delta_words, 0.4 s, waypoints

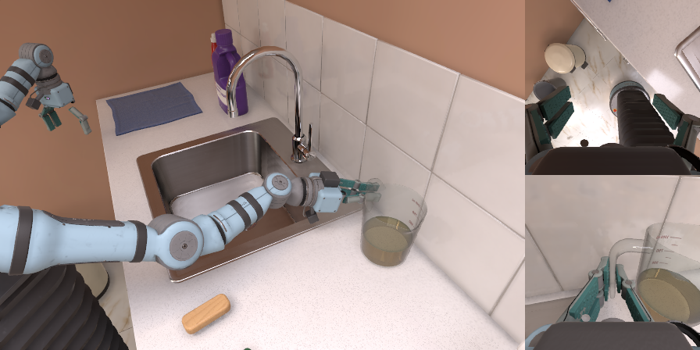R 208 562 609, 94 28 19, 20 -2 -98, 9. L -621 529 931, 0 100 0, 93 0 -36, 120. Camera 1560, -5 62 78, 100 7 0

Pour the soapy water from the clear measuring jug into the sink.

R left 2 up 30 tipnear 1 tipright 1 close 8 L left 2 tipaway 0
